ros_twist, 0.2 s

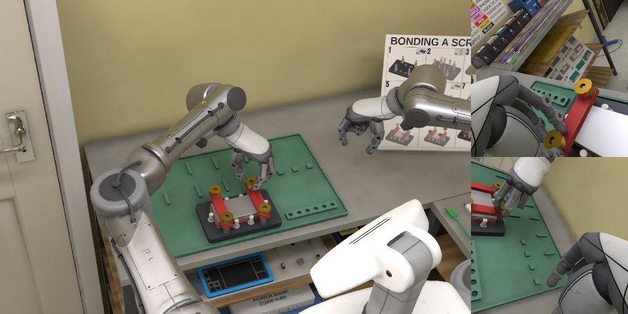R 622 -291 996, 0 0 -100, 71 70 1, 27, tips 14 21 134, 16 80 135, 7 47 80, -11 43 71. L 649 -39 924, -1 -2 -100, 53 85 -3, 14, tips 16 -34 133, 34 -62 134, 6 -66 135, -11 -46 60. Base. Camera -351 408 2049, 67 -27 -69, -33 -94 5

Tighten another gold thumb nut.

right_twist: {linear: {x: -0.003, y: 0.003, z: 0.003}, angular: {x: 0.00, y: 0.00, z: 0.00}}
right_gripper: {position: 0.026}
right_thumb: {thumb_x: 0.000, thumb_y: 0.000, thumb_z: 0.000}
right_index: {index_x: 0.000, index_y: 0.000, index_z: 0.000}
right_middle: {middle_x: 0.000, middle_y: 0.000, middle_z: 0.000}
right_ring: {ring_x: 0.000, ring_y: 0.000, ring_z: 0.000}
left_twist: {linear: {x: -0.003, y: 0.003, z: 0.001}, angular: {x: -0.01, y: -0.01, z: -0.01}}
left_gripper: {position: 0.001}
left_thumb: {thumb_x: 0.000, thumb_y: 0.000, thumb_z: 0.000}
left_index: {index_x: 0.000, index_y: -0.005, index_z: 0.005}
left_middle: {middle_x: 0.000, middle_y: 0.000, middle_z: 0.000}
left_ring: {ring_x: 0.000, ring_y: 0.000, ring_z: 0.000}
cmd_vel: {linear: {x: 0.000, y: 0.000}, angular: {z: 0.00}}
